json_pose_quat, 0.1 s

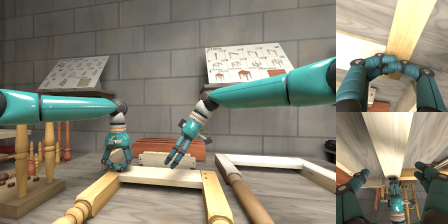R 620 95 799, -3 55 -84, -100 -7 -1, 97, tips 0 -58 145, 12 56 147, -12 57 147. L 595 302 736, 1 1 -100, -28 96 0, 0, tips 0 1 124, 12 0 127, -12 0 127. Base. Head 12 0. Camera 179 18 959, 98 21 -1, 21 -98 0
{"right": {"position": [0.620, 0.095, 0.799], "rotation": [0.196, -0.702, 0.652, 0.206], "gripper": 0.097, "thumb": [0.000, -0.058, 0.145], "index": [0.012, 0.056, 0.147], "middle": [-0.012, 0.057, 0.147]}, "left": {"position": [0.595, 0.302, 0.736], "rotation": [0.005, -0.144, 0.990, 0.003], "gripper": 0.000, "thumb": [0.000, 0.001, 0.124], "index": [0.012, 0.000, 0.127], "middle": [-0.012, 0.000, 0.127]}, "base": [0.000, 0.000, 0.000], "head": [0.211, 0.008]}

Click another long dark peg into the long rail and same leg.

{"right": {"position": [0.622, 0.095, 0.798], "rotation": [0.195, -0.702, 0.653, 0.207], "gripper": 0.099, "thumb": [0.000, -0.059, 0.145], "index": [0.012, 0.057, 0.147]}, "left": {"position": [0.594, 0.300, 0.723], "rotation": [0.000, -0.142, 0.990, 0.004], "thumb": [0.000, -0.010, 0.118], "index": [0.012, 0.009, 0.122], "middle": [-0.012, 0.010, 0.122]}}
